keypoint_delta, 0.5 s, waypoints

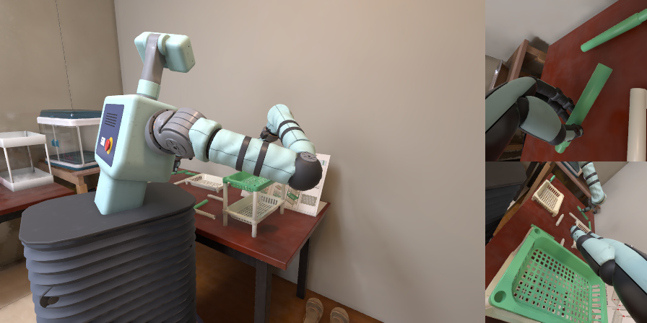R 58 220 868, 1 100 0, -64 1 77, 26, tips 47 86 62, 23 120 81, 3 130 85. L -427 435 1456, -21 97 -10, 35 -2 -94, 13, tips 12 -24 105, 21 -50 105, 5 -48 105. Base. Camera 1109, 0 24 97, 100 -2 0

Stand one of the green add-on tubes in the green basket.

R500501500497500505503500498t499500501i499500501m500500501 L562459449549499493563505471t503483494i498507497m500507497 B500500500
